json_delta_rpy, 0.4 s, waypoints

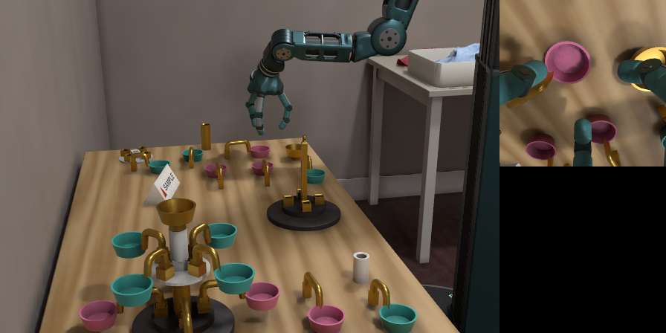R 498 9 91, 0 0 -100, -77 64 0, 71, tips 0 -44 152, 38 22 152, -38 22 152. Base. Camera 266 1739 598, 15 -93 -34, -99 -15 -2

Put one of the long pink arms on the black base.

{"arm": {"position": {"x": 2.4, "y": -1.5, "z": -56.3}, "rotation": {"roll": 0.0, "pitch": 0.0, "yaw": -0.2}, "thumb": {"thumb_x": 0.0, "thumb_y": 0.3, "thumb_z": -0.4}, "index": {"index_x": 0.5, "index_y": -0.2, "index_z": 0.1}, "middle": {"middle_x": -0.5, "middle_y": -0.2, "middle_z": 0.0}}}
